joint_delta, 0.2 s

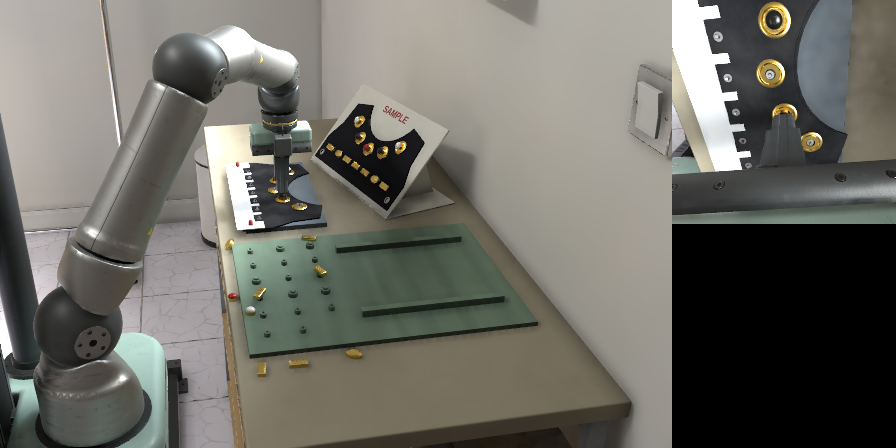R joints -25 29 37 89 -18 69 -25, 378 419 47, 0 0 -100, 100 0 0, 0. Torso joints 321. Camera 213 -959 671, 17 87 -45, 98 -19 0

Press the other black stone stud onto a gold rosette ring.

R500500500501500499500500
